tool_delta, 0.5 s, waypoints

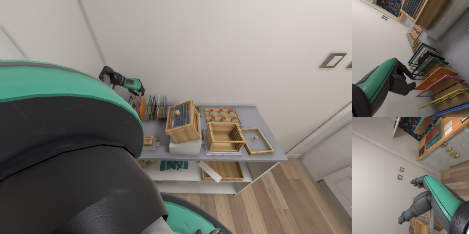R 566 113 -57, -24 -3 97, 92 32 24, 96, tips 15 -12 123, 21 106 124, 4 106 125, -13 107 122, -28 104 102. L -227 496 668, 9 91 40, -99 10 -1, 3, tips 15 -33 124, 16 -60 125, 7 -44 74, -10 -40 66, -22 -39 60. Base. Head 45 46. Camera 669, 0 72 69, 100 0 0

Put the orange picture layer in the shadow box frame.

R500500500 L524508550500500501500t500500500i500500500m500500500r499500500l500500500 B500500500 E500500
